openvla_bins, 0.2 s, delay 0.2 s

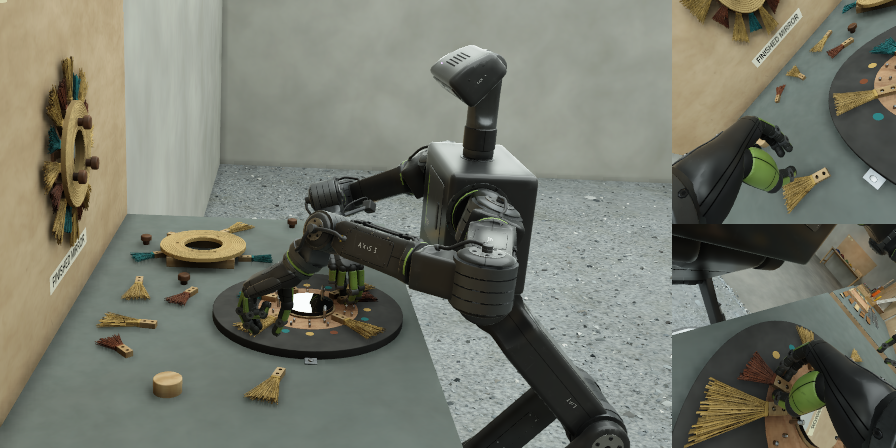R 24 155 1811, -6 95 31, 43 31 -85, 18, tips 14 31 124, 24 64 125, 6 63 125, -10 43 56, -22 42 51. L -122 180 1478, -6 95 31, 97 13 -21, 20, tips 15 -30 124, 24 -65 125, 7 -65 125, -10 -40 66, -21 -39 60. Base. Camera 1580, 6 -95 -31

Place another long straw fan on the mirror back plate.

122 104 120 128 137 131 51 128 128 128 128 128 128 128 129 128 128 125 131 128 127 130 114 127 134 126 157 137 53 128 128 128 128 128 128 128 128 128 128 128 128 128 128 128 128 128 128
